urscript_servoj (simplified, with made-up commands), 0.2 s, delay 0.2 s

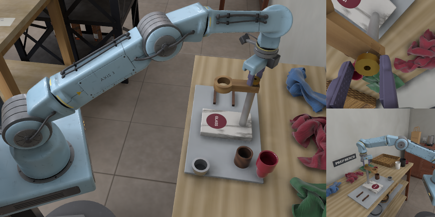R joints -2 59 -6 40 -25 96 35, 754 6 261, 0 0 -100, 91 42 0, 38. Torso joints 584. Base. Camera 243 -598 890, 21 65 -73, 95 -31 -1
servoj([-0.0405, 1.0365, -0.0966, 0.7055, -0.4284, 1.6819, 0.6050])
rq_move(120)
set_torso([0.584])
set_base([0.000, 0.000, 0.0000])

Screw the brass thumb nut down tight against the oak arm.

servoj([0.0160, 0.9790, 0.1073, 0.8285, -0.5653, 1.5922, -0.1559])
